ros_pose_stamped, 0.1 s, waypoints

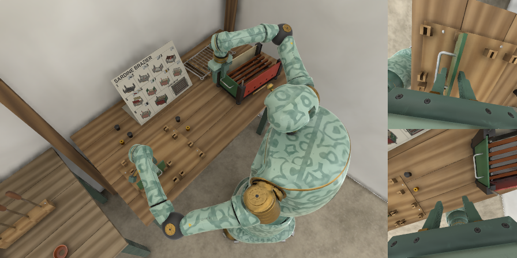R 479 -257 1069, 0 0 -100, -39 -92 0, 44. L 561 275 900, 2 -1 -100, 97 -26 2, 26. Base. Camera 168 495 1912, 28 -44 -85, -87 -48 -4
right_pose: {position: {x: 0.4789, y: -0.2571, z: 1.0690}, orientation: {x: -0.979, y: 0.202, z: 0.001, w: 0.001}}
right_gripper: {position: 0.0439}
left_pose: {position: {x: 0.5606, y: 0.2750, z: 0.9002}, orientation: {x: 0.793, y: 0.609, z: 0.004, w: 0.009}}
left_gripper: {position: 0.0259}
base: {forward: 0.0000, left: 0.0000, turn_left: 0.000}

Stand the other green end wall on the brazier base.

right_pose: {position: {x: 0.4785, y: -0.2570, z: 1.0691}, orientation: {x: -0.980, y: 0.197, z: -0.001, w: 0.003}}
left_pose: {position: {x: 0.5608, y: 0.2750, z: 0.9004}, orientation: {x: 0.793, y: 0.609, z: 0.004, w: 0.009}}
left_gripper: {position: 0.0000}
base: {forward: -0.0004, left: -0.0006, turn_left: 0.000}
